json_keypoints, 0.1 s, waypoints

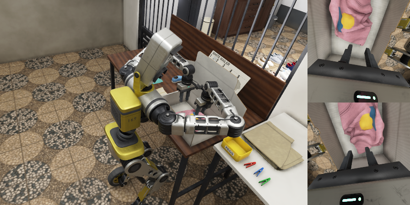R 382 -104 935, -3 10 -99, 100 1 -3, 38. L 366 41 935, -3 -11 -99, -100 -1 3, 38. Base. Camera -413 -787 1824, 42 64 -64, 87 -49 8
{"right": {"points": [385.8, -116.1, 1053.9, 352.9, -104.1, 935.4, 411.3, -103.7, 933.7]}, "left": {"points": [369.9, 53.6, 1053.8, 337.3, 40.7, 935.5, 395.5, 41.1, 933.7]}, "base": [0.0, 0.0, 0.000]}

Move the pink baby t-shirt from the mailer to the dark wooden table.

{"right": {"points": [382.0, -117.7, 1037.1, 353.4, -105.7, 917.6, 411.8, -105.3, 917.9]}, "left": {"points": [360.1, 42.7, 1037.5, 331.9, 29.6, 917.9, 390.2, 30.0, 918.4]}}
